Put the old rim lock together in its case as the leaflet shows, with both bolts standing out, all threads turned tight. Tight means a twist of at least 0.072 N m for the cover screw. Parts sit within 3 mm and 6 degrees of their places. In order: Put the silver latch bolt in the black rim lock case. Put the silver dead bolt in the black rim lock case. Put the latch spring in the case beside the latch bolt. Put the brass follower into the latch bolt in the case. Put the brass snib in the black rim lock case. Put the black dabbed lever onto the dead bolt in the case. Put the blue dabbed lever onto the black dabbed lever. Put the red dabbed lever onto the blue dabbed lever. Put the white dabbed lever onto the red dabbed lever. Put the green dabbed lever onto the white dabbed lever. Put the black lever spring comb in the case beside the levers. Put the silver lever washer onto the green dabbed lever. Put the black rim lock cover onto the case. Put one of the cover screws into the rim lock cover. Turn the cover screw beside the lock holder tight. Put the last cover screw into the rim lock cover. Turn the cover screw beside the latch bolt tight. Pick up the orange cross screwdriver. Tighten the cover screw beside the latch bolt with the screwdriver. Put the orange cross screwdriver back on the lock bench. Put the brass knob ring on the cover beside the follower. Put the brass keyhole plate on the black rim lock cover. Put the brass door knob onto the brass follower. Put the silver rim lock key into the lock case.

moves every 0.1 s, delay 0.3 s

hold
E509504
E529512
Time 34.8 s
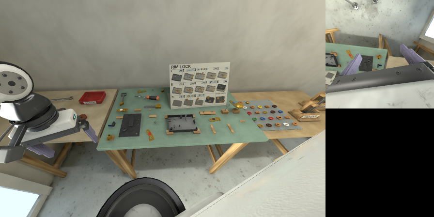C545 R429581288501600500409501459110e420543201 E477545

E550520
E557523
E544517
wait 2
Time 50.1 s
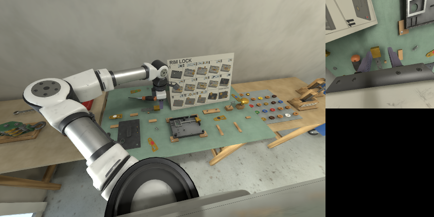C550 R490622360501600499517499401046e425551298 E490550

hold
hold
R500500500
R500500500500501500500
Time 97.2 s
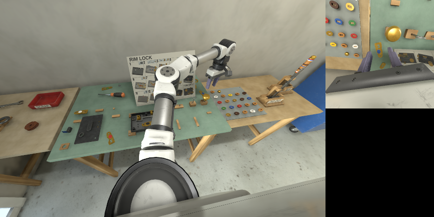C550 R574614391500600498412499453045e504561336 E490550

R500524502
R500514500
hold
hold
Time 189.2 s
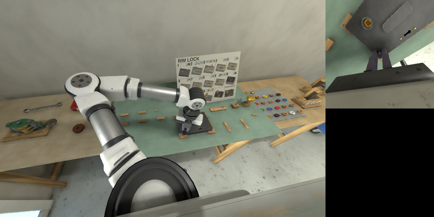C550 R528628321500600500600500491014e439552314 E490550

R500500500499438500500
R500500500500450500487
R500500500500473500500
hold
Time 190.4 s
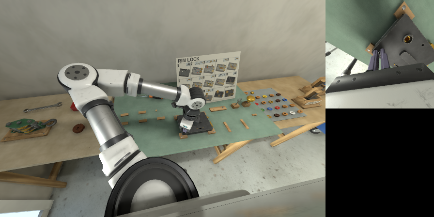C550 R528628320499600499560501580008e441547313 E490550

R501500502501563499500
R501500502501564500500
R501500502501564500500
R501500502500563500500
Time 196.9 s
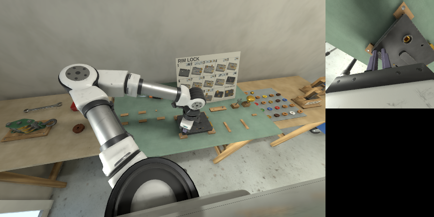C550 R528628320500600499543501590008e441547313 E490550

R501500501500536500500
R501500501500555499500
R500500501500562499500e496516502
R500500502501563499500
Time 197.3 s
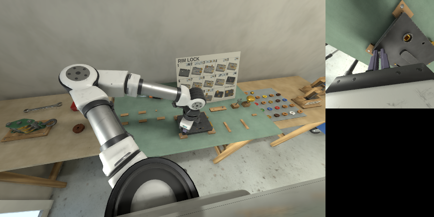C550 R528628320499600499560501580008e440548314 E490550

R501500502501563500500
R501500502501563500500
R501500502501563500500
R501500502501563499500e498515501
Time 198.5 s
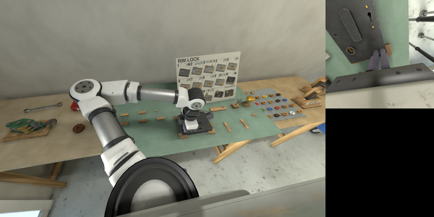C550 R528628320500600499492499400008e438561315 E490550

R501500501500563500500
R501500501500563500500e498511501
R501500501501563499500
R501500501501563499500
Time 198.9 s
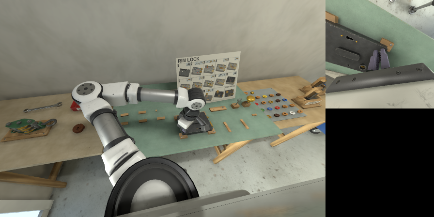C550 R528628320500600499413499450008e438564316 E490550

R501500501501563500500
R500500501500563500500
R500500501500563500500
R500500501500563500500
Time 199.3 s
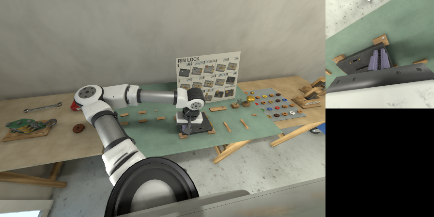C550 R528628320500600500406500534008e437567316 E490550

R500500501501563500500e501509501
R500500501501550500500
R500500501501527500500
hold
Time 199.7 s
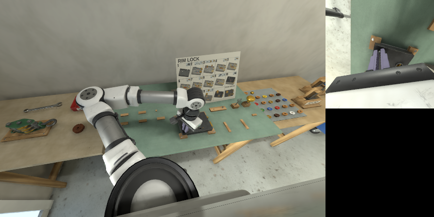C550 R528628320500600499455501589008e437570316 E490550

hold
hold
R500500501500500500510
R500500501500500500506
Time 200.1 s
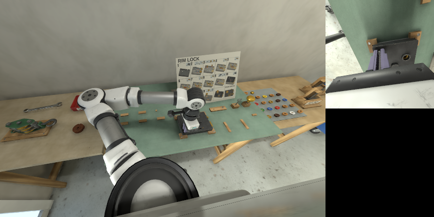C550 R528628320500600499477501597008e437571316 E490550

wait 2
R500500501
hold
R500500500500487500500
R500500500500464500500
R500500500500446500500
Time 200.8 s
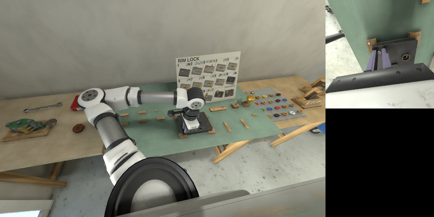C550 R528628320500600499477501597014e437571316 E490550

R500500500500439500500
R500500500500438500500
R500500500500437500500e500496500
R500500500500437499500
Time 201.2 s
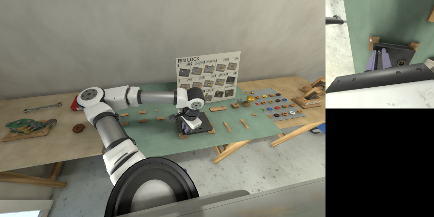C550 R528628321500600499432501573014e437568316 E490550

R500500500500438499500
R500500500500438500500
R500500500499438500500
R500500500499438499500
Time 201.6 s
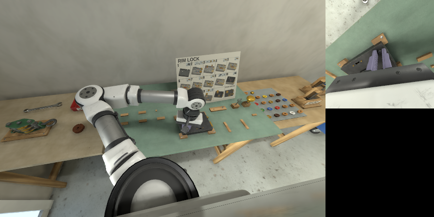C550 R528628321501600500400501495014e437566316 E490550

R500500500500438499500e501495499
R500500500500437500500
R500500500500437500500
R500500500500438500500
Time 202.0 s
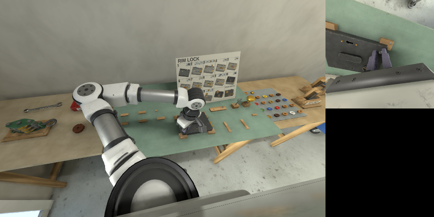C550 R528628321501600500438500421014e437563315 E490550

R500500500500438500500
R500500500500438500500e501494500
R500500500500438499500
R500500500500438499500
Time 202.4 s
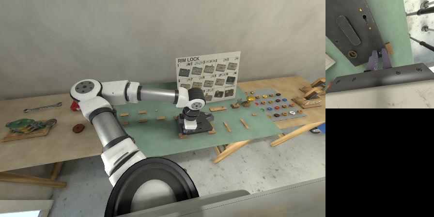C550 R528628321500600500520500402014e438559315 E490550

R500500500500437500500
R500500500500437500500
R501500500500438500500
R500500499500438499500
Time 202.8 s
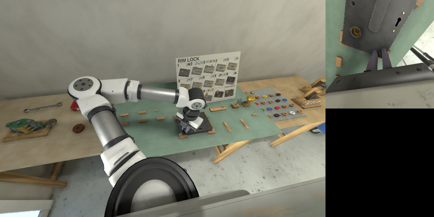C550 R528628321500600500587500451014e439556315 E490550

R500500500500438499500
R500500500500438500500e500490498
R500500500499438500500
R500500500499450500487
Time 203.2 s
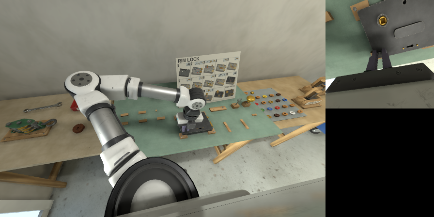C550 R528628320500600500594500535014e439551314 E490550

R500499500500473500500
hold
hold
R501500501
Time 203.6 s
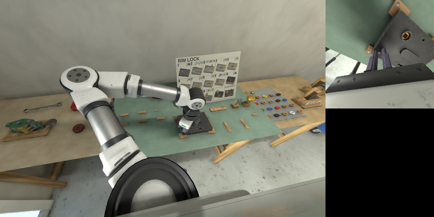C550 R528628321500600499545501589014e440548313 E490550

hold
R501500501500513500500
R501500501500536500500
R501500501500555499500
R501500501500563499500
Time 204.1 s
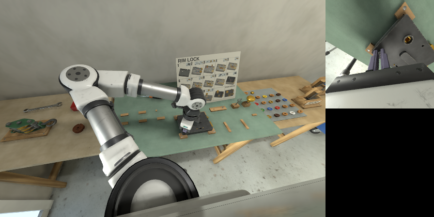C550 R528628320500600499547501588008e440548314 E490550

R501500501501563499500
R501500501501563500500e497515503
R501500502501564500500
R501500502500564500500
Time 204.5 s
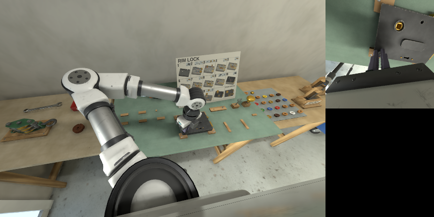C550 R528628320500600499592501539008e439552314 E490550

R501500502500564500500
R501500502501563499500
R501500502501563499500
R501500502501563499500
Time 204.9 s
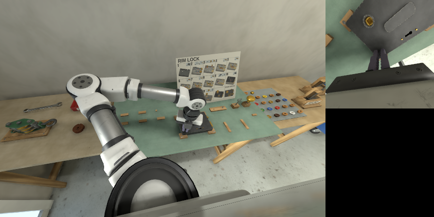C550 R528628320499600499590500456008e439557315 E490550

R501500502500564500500
R501500502501564500500
R501500502501564500500e498511501
R501500501501564500500
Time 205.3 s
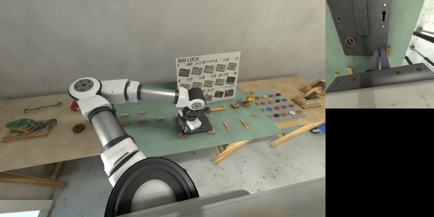C550 R528628320500600499525500403008e438560315 E490550

R501500501500563500500
R501500501500563500500
R501500501500563500500
R501500501501564499500
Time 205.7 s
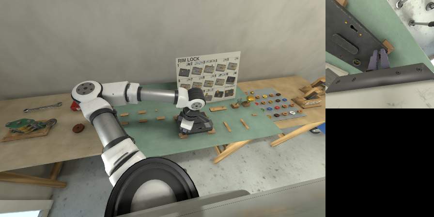C550 R528628320500600500442500418008e438563316 E490550

R501500501501564499500
R501500501500564500500
R500500501500564500500e501510501
R500500501501563500500
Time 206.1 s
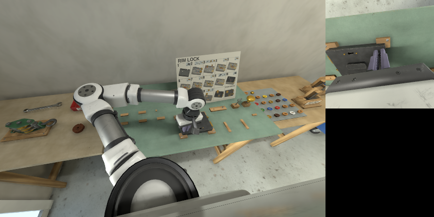C550 R528628320501600500400501501008e437566316 E490550

R500500501501563499500
R500500501501563500500
R500500501500550500500
R500500501500527501500
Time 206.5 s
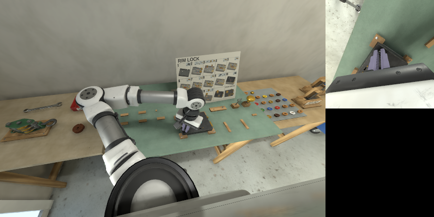C550 R528628320501600499428501569007e437569316 E490550

hold
hold
R500500501501500500500
hold
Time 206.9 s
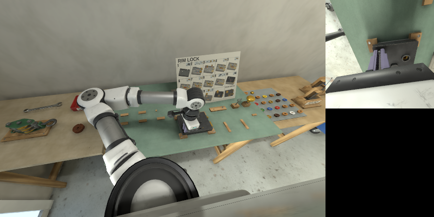C550 R528628320500600499476501597008e438570316 E490550

R500500501501500500510
R500500501500500500508
hold
hold
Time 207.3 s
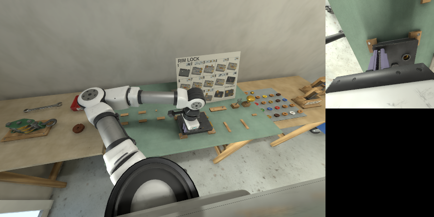C550 R528628320500600499477501597008e438570316 E490550

hold
hold
hold
hold
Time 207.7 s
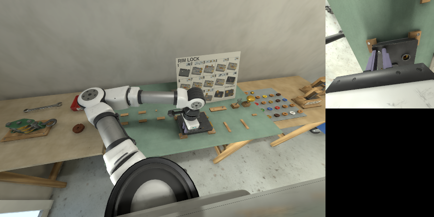C550 R528628321500600499477501597016e438570316 E490550

R500489500
R502479501500498500508
R512472508500491500500
R526474516500483500500
R541481527500474500500
R552490533500468499500
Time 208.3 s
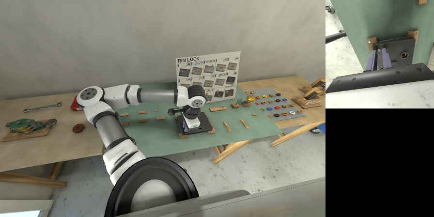C550 R529623321500600499475501597016e439566317 E490550

R557496536500464499500
R557498537500463500500
R557499538500463500500
R558500537500463499500
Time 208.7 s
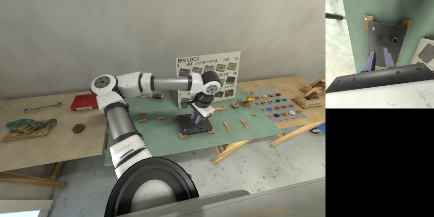C550 R545616332500600499441501581024e458560328 E490550

R558501537500463499500
R556502537501463500500
R551504534501466500500
R545507530501470500500
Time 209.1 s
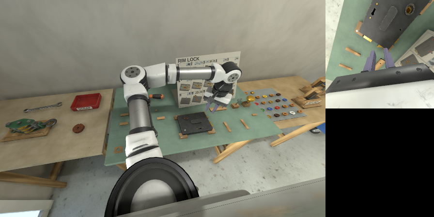C550 R571616349500600499407501536024e482558335 E490550

R538511526500475499500
R531516521500480499500
R520519514501487499500
R510519508501493500500
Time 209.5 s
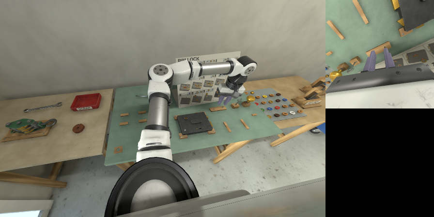C550 R589618361500600499400500494024e503559336 E490550

R503513504
hold
hold
hold
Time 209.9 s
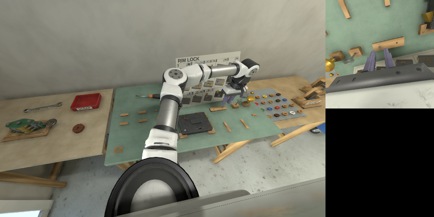C550 R595624365500600499402500481024e510563336 E490550

R499507499
R499513499
R499516499
R500513500
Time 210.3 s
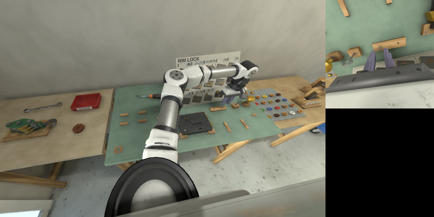C550 R595625365500600500402500481024e509563336 E490550

R500510500
R500507500
R500504500
hold
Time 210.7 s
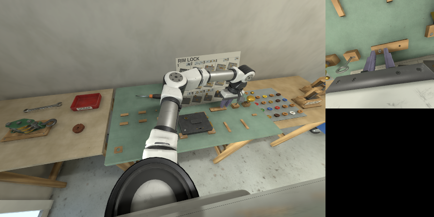C550 R595631365500600500402500481024e509566336 E490550

hold
R500500500500500500477
hold
hold
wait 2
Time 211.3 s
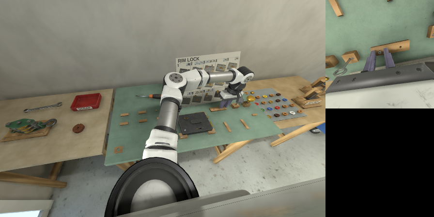C550 R595632365500600500402500481024e509567336 E490550

hold
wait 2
R500492500
R498483499500498500500
R490478496500489500500
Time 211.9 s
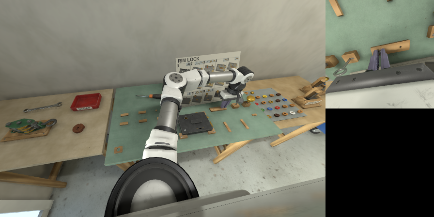C550 R595632365500600500402500481008e509567336 E490550

R480479493500479500500
R472485491499469500500e470491502
R468489489499464500500
R466493488499461501500
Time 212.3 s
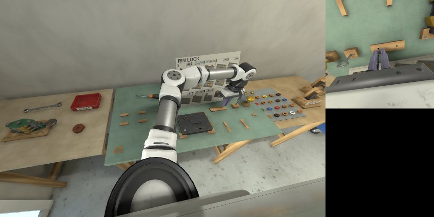C550 R591625364501600500405501468008e504562336 E490550

R465493488499461501500
R465494488499461500500
R466495488500461500500
R466496487500461500500
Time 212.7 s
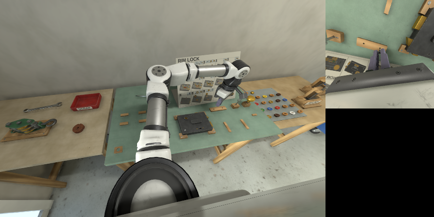C550 R578621359500600500434500425008e490558336 E490550

R466495487499461500500
R465496488499461500500
R465497489499461501500
R466498488499461501500
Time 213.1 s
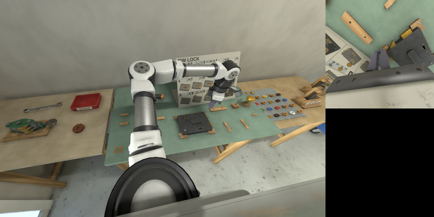C550 R562619353501600500489500401008e476553333 E490550

R467499488499461500500
R468503489500463500500
R471507490500467500500
R480512493500478500500
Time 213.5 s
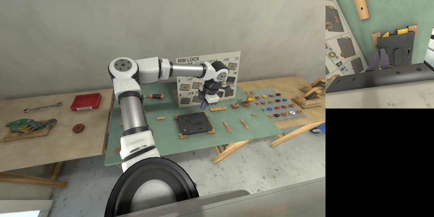C550 R550618349500600500535500406008e463548327 E490550

R490515496499488500500
R497511499
hold
R500500500501500500500
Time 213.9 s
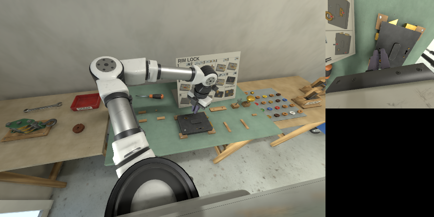C550 R542622346500600500564499423008e456547323 E490550

hold
hold
hold
R500502501
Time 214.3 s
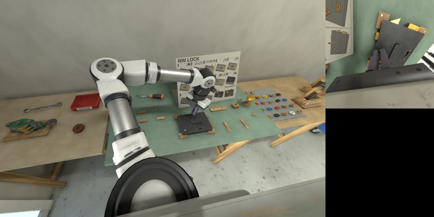C550 R542623345500600500565500424008e456547324 E490550

R500505501499500500500
R500506501
R500505500
R500503500
R500503500
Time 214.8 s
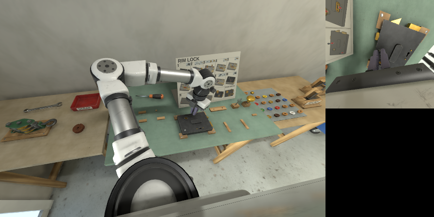C550 R542625346500600499565499424008e456548324 E490550

hold
R500502500
hold
hold
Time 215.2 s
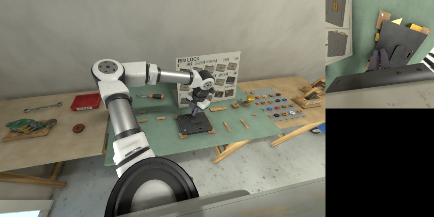C550 R542626346500600499565499424008e456549324 E490550

hold
R500503500
R500505500500504500500
R500505500500524500500
R499502501501546500500
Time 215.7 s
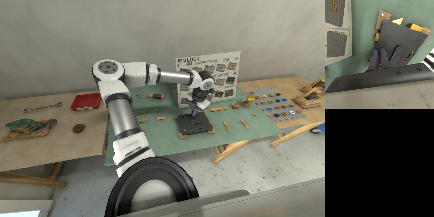C550 R542627346500600499565499424008e456549324 E490550

R499502501501559500500
R499502501500562500500
R499502501500563501500
R499502501501563500500
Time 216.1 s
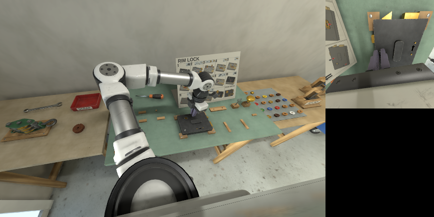C550 R542627346500600500519499402008e455552325 E490550

R499501501501563500500
R499501501501563500500
R499501502501563501500
R499501502501563501500
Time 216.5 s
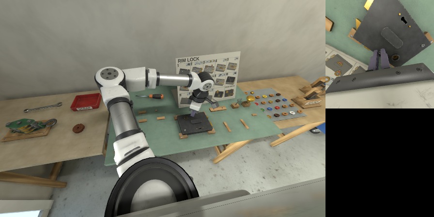C550 R542627346500600499430500429008e454557326 E490550

R499501502501562501500
R499501502501562500500
R499501502501563500500
R499501502501563500500
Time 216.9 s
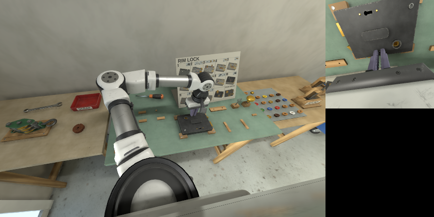C550 R542627346500600500400500496008e454560326 E490550

R500501502501563500500
R500501502501559500500
R500501502501539500500
hold
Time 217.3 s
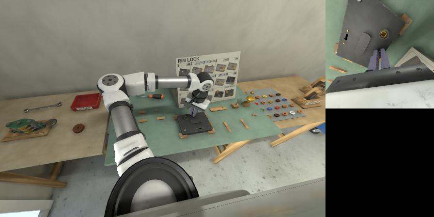C550 R542627346501600500432501573008e453563326 E490550

R500501502501503500500
hold
hold
R500501502500500500510
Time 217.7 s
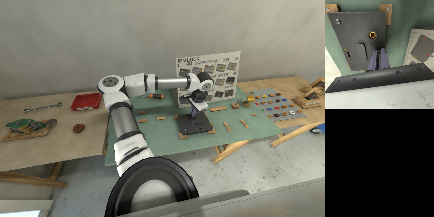C550 R542627346501600500461501592008e453564326 E490550

R500501502500500500506
hold
hold
hold
hold
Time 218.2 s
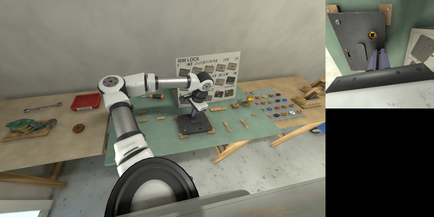C550 R542627346501600499461501592008e453564326 E490550

R500500500501487500500
R500500500500464500500
R500500500500445500500
R500500500499438500500
